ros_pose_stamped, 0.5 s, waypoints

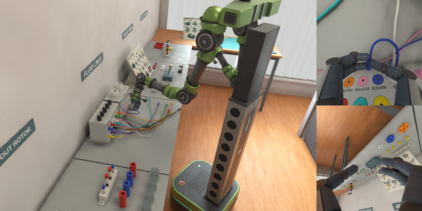R 398 -339 1087, 47 6 -88, 17 97 16, 47, tips 0 -33 130, 12 32 131, -12 31 130. L 511 344 901, 10 2 -100, -26 97 -1, 2, tips 0 9 125, 12 -8 131, -12 -11 130. Base. Camera -547 1418 1895, 52 -67 -53, -76 -65 7
right_pose: {position: {x: 0.3982, y: -0.3386, z: 1.0874}, orientation: {x: 0.100, y: 0.965, z: 0.056, w: 0.237}}
right_gripper: {position: 0.0469}
right_thumb: {thumb_x: 0.0000, thumb_y: -0.0325, thumb_z: 0.1296}
right_index: {index_x: 0.0115, index_y: 0.0315, index_z: 0.1308}
right_middle: {middle_x: -0.0115, middle_y: 0.0314, middle_z: 0.1304}
left_pose: {position: {x: 0.5109, y: 0.3441, z: 0.9008}, orientation: {x: -0.131, y: 0.990, z: 0.004, w: 0.049}}
left_gripper: {position: 0.0017}
left_thumb: {thumb_x: 0.0000, thumb_y: 0.0093, thumb_z: 0.1250}
left_index: {index_x: 0.0115, index_y: -0.0080, index_z: 0.1306}
left_middle: {middle_x: -0.0115, middle_y: -0.0110, middle_z: 0.1302}
base: {forward: 0.0000, left: 0.0000, turn_left: 0.000}

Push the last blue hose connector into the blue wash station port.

right_pose: {position: {x: 0.3989, y: -0.3384, z: 1.0871}, orientation: {x: 0.101, y: 0.965, z: 0.056, w: 0.237}}
right_gripper: {position: 0.0474}
right_thumb: {thumb_x: 0.0000, thumb_y: -0.0333, thumb_z: 0.1294}
right_index: {index_x: 0.0115, index_y: 0.0316, index_z: 0.1307}
right_middle: {middle_x: -0.0115, middle_y: 0.0315, middle_z: 0.1303}
left_pose: {position: {x: 0.5242, y: 0.3650, z: 0.8928}, orientation: {x: -0.240, y: 0.970, z: 0.010, w: 0.043}}
left_gripper: {position: 0.0000}
left_thumb: {thumb_x: 0.0000, thumb_y: -0.0086, thumb_z: 0.1120}
left_index: {index_x: 0.0115, index_y: 0.0104, index_z: 0.1177}
left_middle: {middle_x: -0.0115, middle_y: 0.0070, middle_z: 0.1182}
